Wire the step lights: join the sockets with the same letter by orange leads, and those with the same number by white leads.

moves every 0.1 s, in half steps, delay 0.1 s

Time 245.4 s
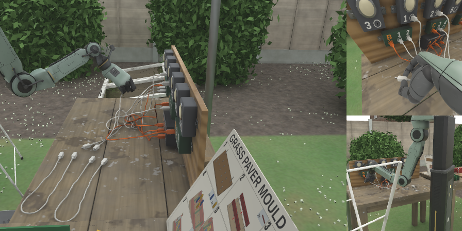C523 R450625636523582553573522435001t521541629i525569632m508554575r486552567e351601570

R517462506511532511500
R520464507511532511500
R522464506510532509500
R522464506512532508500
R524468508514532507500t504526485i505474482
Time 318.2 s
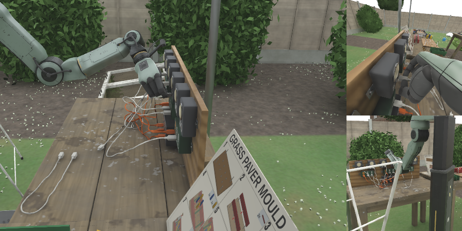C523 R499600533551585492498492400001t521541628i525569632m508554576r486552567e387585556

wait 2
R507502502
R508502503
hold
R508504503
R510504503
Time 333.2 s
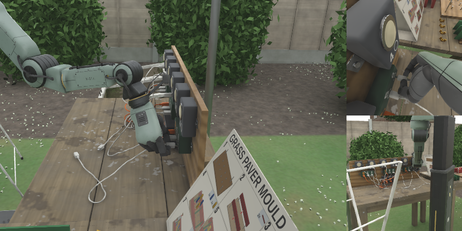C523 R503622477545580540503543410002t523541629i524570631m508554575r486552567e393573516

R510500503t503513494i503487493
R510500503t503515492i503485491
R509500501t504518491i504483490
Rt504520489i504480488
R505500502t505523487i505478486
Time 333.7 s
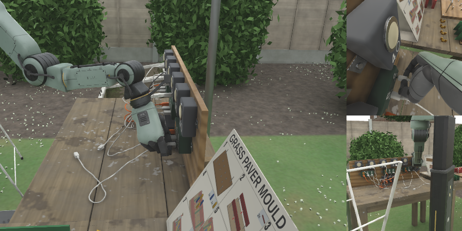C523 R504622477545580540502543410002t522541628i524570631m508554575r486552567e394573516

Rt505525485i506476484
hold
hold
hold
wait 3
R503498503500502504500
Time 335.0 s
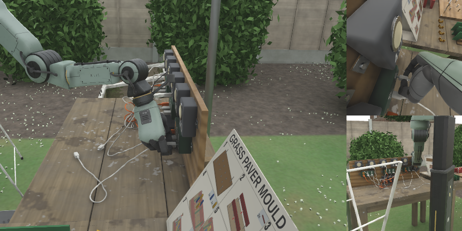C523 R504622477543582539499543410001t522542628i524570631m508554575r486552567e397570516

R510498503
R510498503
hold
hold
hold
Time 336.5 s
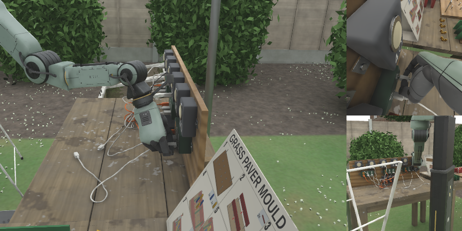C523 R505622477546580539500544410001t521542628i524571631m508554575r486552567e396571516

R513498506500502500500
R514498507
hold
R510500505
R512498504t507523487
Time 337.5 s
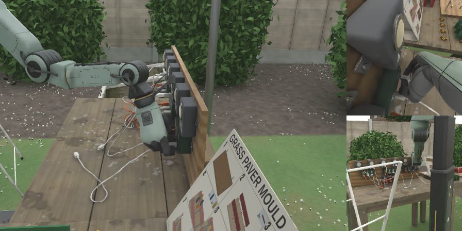C523 R506623478546580539499544410001t522543627i524571631m508554575r486552567e397570516

hold
hold
hold
hold
hold
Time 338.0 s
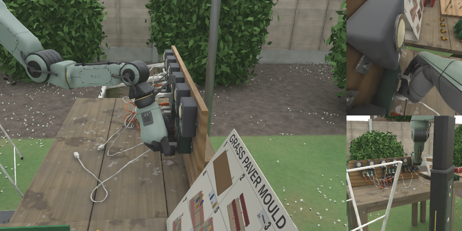C523 R506623478546580539499544410001t522543627i524571631m508554575r486552567e397570516

R510494503498500505500
R510492505498500512500
R510494505
R512496504
R512496502
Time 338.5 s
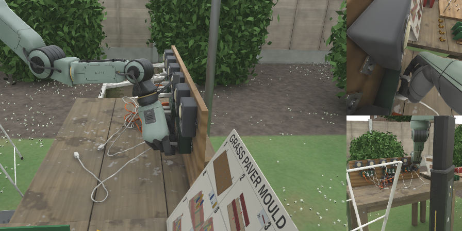C523 R507622478541583538497543410001t522543627i524571631m508554575r486552567e400566516

R512494502
hold
R512494504
R511494506
hold
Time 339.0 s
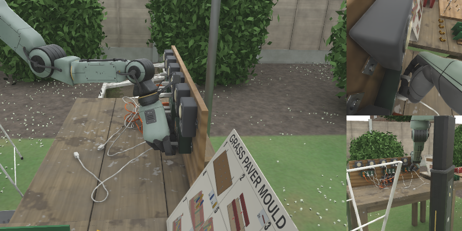C523 R507622478541583538496543410000t522543627i524571631m508554575r486552567e400566516

hold
R512494504
hold
hold
R508494503
R503494503
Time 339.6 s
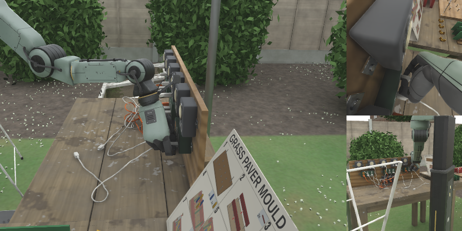C523 R507622478541583538496543410000t522543627i524571631m508554575r486552567e400566516

R499494503t507522488i506475482
R494494502
hold
hold
hold
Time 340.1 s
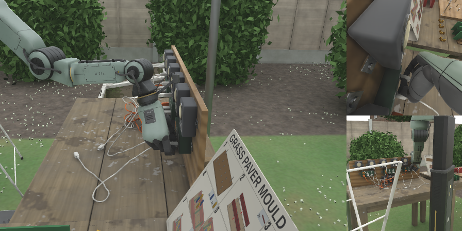C523 R506622478542582538497543410001t523543628i524571631m508554575r486552567e399567516

R503494501
R505494502
R510494503
hold
R507494502
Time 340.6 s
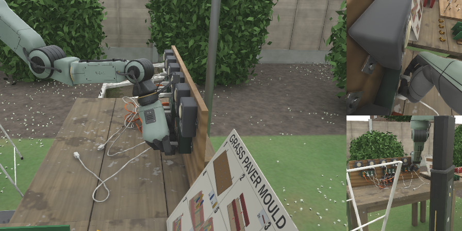C523 R507622478541583538497543410001t523543628i524571631m508554575r486552567e400566516

R503494501
hold
hold
R498498501
hold
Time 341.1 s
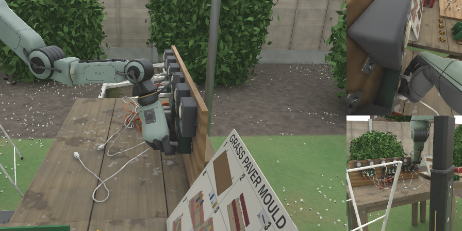C523 R506622478541583538497543410001t523543628i524571631m508554575r486552567e399567516

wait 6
Rt505521489i506476483
Rt502511496i502487493
Rt500499500i500499500
Ri500501500
hold
Rt501499500i500501500
Ri500501500
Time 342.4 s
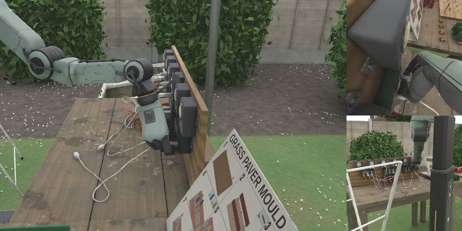C523 R506622478542582538497543410004t523541628i524573632m508554575r486552567e399567516

Rt500494501i499505499m500500501r500499501
Rt499491500i499509498m500499507r500498506
Rt499493501m500498509
Rt499497500i499503500m500498509r500499506
Rm500500507r500499506
Ri500499500m500501505r500499506
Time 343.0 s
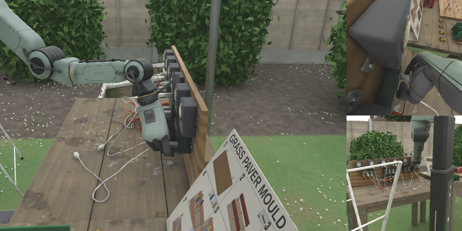C523 R506622478542583538497543410014t522533629i523581631m508552585r486550574e399567516

R495496498
R485492495m500500502
R471488492500498500500
R460486490498494501500
R453486489497484499500
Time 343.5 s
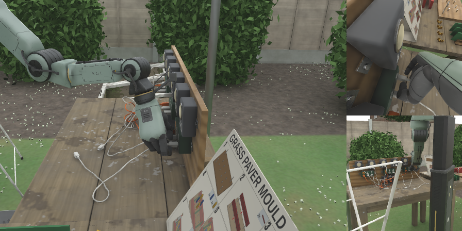C523 R502620477541583538498543410014t522533629i523581630m508552589r486549579e395572516

R451488489495472498500
R452490493493466498500
R453492495495464498500
R452496499494464496500
R451498502494464496500
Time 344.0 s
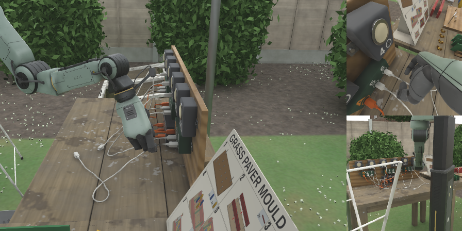C523 R488617475532584543524537410014t522533629i523581630m508552590r486549579e383582515

R451500506494464496500
R454502508496466495500
R455504511496466495500
R453504512496464495500
R454506514496464495500
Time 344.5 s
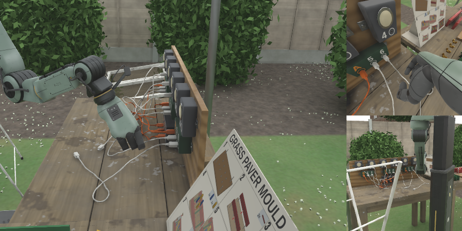C523 R475618478520586547554530422014t522533629i523581630m508552590r486549579e372590515

R455508516498466494500
R455510518498466494500
R457510517498464494500
R458512519500464494500
R458514519500464494500
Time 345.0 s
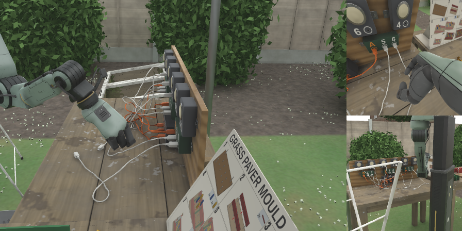C523 R462620482509587549579524444014t522533629i523581630m508552590r486549579e363595516

R459514521499466492500
R459514521500466494500
R459516522500464494500
R461516522502464493500
R462518524502464493500
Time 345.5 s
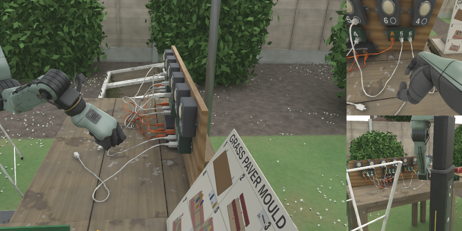C523 R450624488498587549595517473014t522533629i523581630m508552590r486549579e357598517

R461516522502466493500
R462518524502466493500
R463520525504464494500
R462522524504464494500
R464522523504466494500
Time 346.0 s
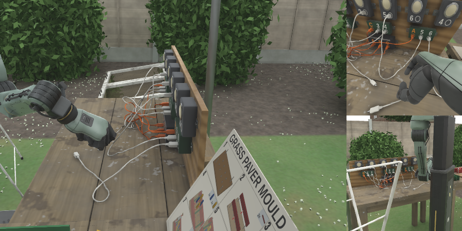C523 R440629494489587548599511503014t522533629i523581630m508552590r486549579e354599517

R466524524504466494500
R466526524504464494500
R466530524504466494500
R468534523505470496500
R473536519504480499500
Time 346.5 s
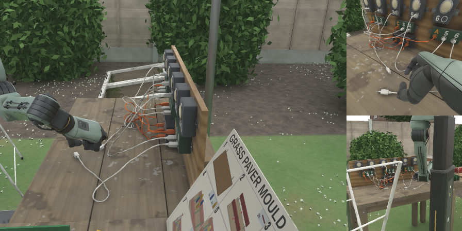C523 R430636501479587546593503536014t522533629i523581630m508552590r486549579e353600518

R480536514500492500500
R488528509
R495512504500500500500
hold
hold
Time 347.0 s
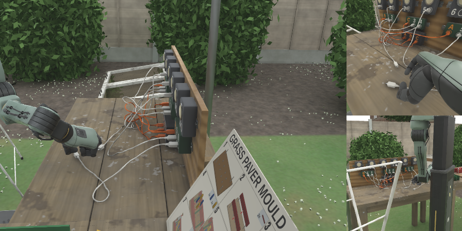C523 R425644504476586544589502545014t522533629i523581630m508552590r486549579e351601520

hold
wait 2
R487512516503502497500
R473526530505504491500t501504498i501495498m500500499r500500499
R471534531505506491500t500501500i500499500m500501500r500500501
R477536524504504494500t500503499i500497499m500500499r500499500
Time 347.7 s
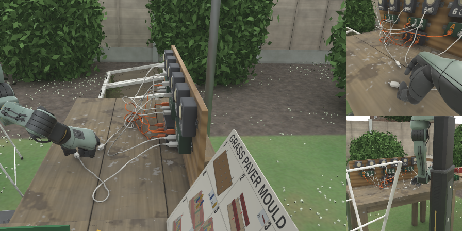C523 R422647507479586547590499543013t522534628i523580630m508552589r486549579e347603523

R486532514503502497500t500509497i501492497m500500497r500500498
R494526507t500499500i500499500m500500501r501500500
R499518503t501505499i501495499m500500499r500501498
R499512503t500495503i499505503m500500502r500500502
R500506500m500500501
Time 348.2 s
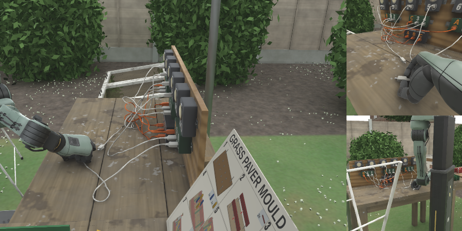C523 R419655511482585549591495541006t523538627i524575629m508552588r487549578e342604527

R500502500
Rt499495501
Rt498495502
Rt498498502i500498500
Rt499502501i501495500
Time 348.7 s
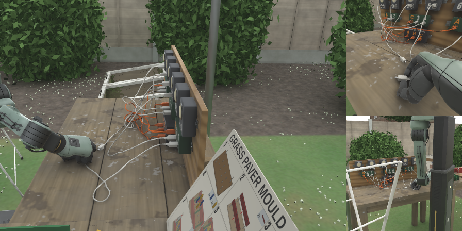C523 R419655511482586549591495541009t523537628i523578631m508552589r487548580e342604527

Ri501495500
Rt499503501i501495500
Ri500495500
Ri500495500
Rt499497500i500499499
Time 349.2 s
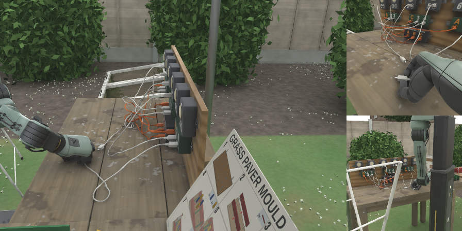C523 R419655511482586549591495541004t523539629i524572631m508552589r487548580e342604527

Rt500508496i502490495m500500498r500500498
Rt501518491i504481489m500500496r500500496
Rt502525487i505476485
Rm500500496r500500496
Rt502525486m500500496r500500497
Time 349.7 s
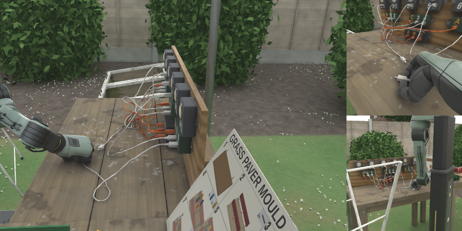C523 R419655511482586549591495541002t524540628i524569631m508552586r487548576e342604527

Ri505477484m500500496r500500497
Rm500500496r500500497
hold
Rm500500496r500501497
hold
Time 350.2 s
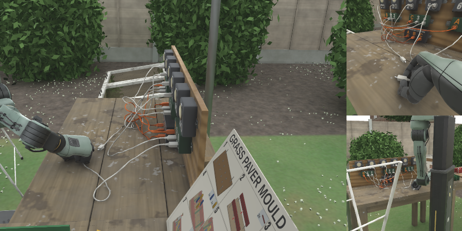C523 R419655511482586549591495541001t524540628i525569631m508553580r487549572e342604527

Ri505476484m500501497r500501497
hold
R501500502m500501498r500501498
R501488502
R501474502
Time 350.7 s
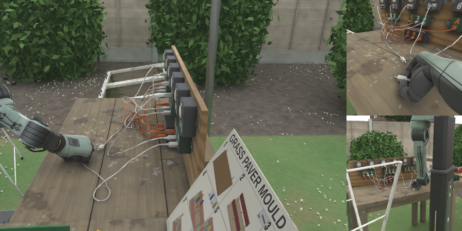C523 R419655511482586549591495541002t523540629i525569631m508554576r487550568e342605527

R504458499500506500500t502521488i505479486r499502499
R509446494502516499500t501517491i503483489m500501498r500501498
R515446494503526501500t501513493i503487492r500501498
R519450495503532501500t500513494m500501499r500501499
R525454492504536500500t501515492i502485491m500500501
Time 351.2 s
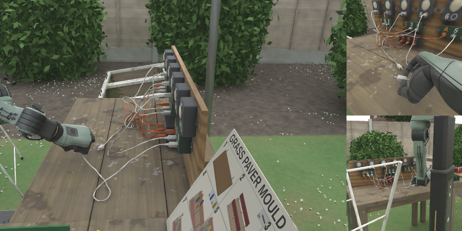C523 R422642510489585551596495528002t524540628i526569631m508555574r486552566e339605529

R530456490504538500500t501518491i502483489r500500501
R532460489504538500500t502520489i502481487
R534462489504536499500t502522488i501479486
R537464490504538499500t504525485i505477484
R539466491504538499500
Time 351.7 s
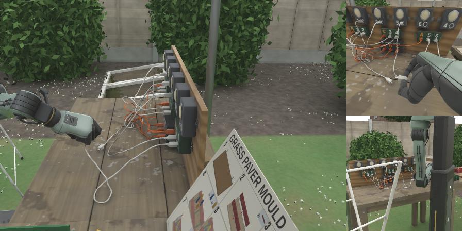C523 R432630507509583555600495492002t522540629i525569631m508555575r486552567e336606533

R539468489502538499500
R541468488502538499500
R541468490504536499500
R542470492503536497500
R541472490501538497500
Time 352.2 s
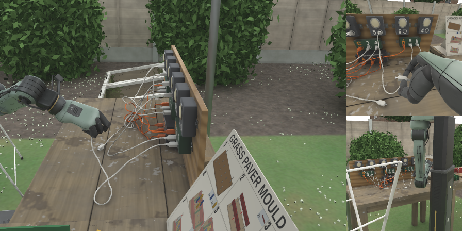C523 R444621504528581551590496458002t522540629i525569631m508555575r486552567e336607536

R544472491501538497500
R544474491501538497500
R544474491501538497500
R546474492503538497500
R546476492501538497500
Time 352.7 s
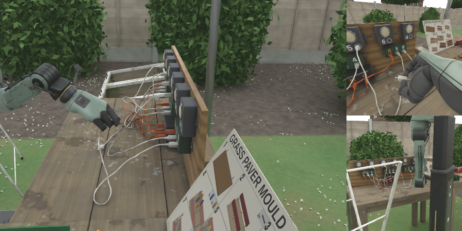C523 R455614501544580540572495431002t522540629i525569631m508555575r486552567e338607537

R547478494501538497500
R547478494501536497500
R549478494501536497500
R549482494501538497500
R550482495500538496500
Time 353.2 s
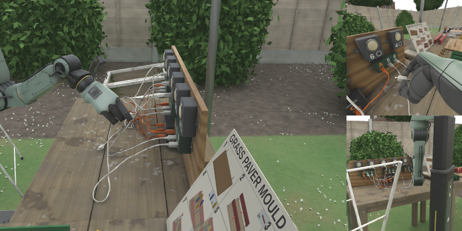C523 R471607498559578522540495408002t522540629i525569631m508555575r486552567e350604537

R551482497500538496500
R551484499501538497500
R551486499499538498500
R554486500499536498500
R556488501499532498500
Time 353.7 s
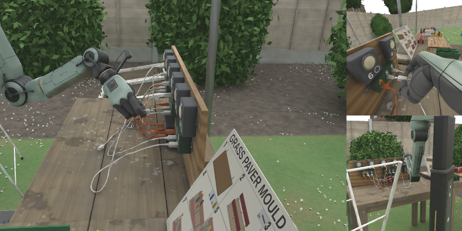C523 R485603496565576499505495400002t522540629i525569631m508555575r486552567e367598539

R552492501499518498500
R542496503
R524496501
R506498500500500500500t505524486i505478485
Rt504520489i504482488m500500499r500500499
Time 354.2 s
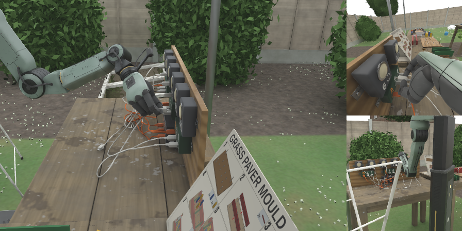C523 R496601497565575492493495400002t522540629i525569631m508555575r486552567e377592540

Rt503516492i503485491m500500498r500501498
Rt502512494i502489494m500500499r500501499
hold
Rm500500501r500500501
hold
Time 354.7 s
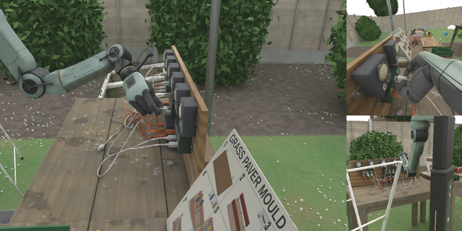C523 R496601496565575492493495400003t523540629i524569631m508555574r486553566e377592540

hold
R509494501498498512500
R518490502499494524500
R522492502498492529500t502513493i502488493m500499501r500499501
R520496501498494527500t502512494i502489494
R516496502498496516500m500500501
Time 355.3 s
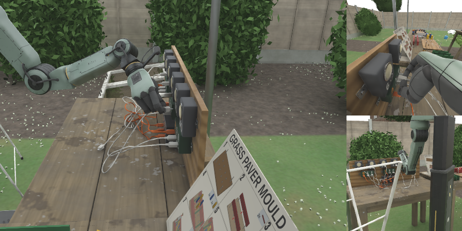C523 R499601497552585493498493400002t524540629i524569631m508554575r486552567e387585539

R510496503
R507500502
R509498501
R509498501
R509500501t503515493i503487492
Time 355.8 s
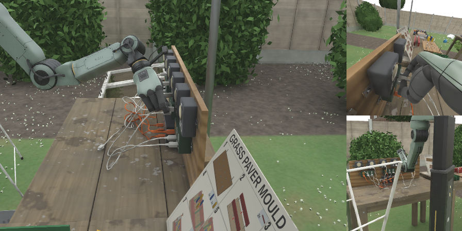C523 R501600497548587493500492400002t523540629i524569631m508554575r486552567e389583539

R509500501t503517491i503484490
R507500502t504520490i504482489
Rt504522488i503480486
Rt505524487i502478485
Rt506525485i505477484
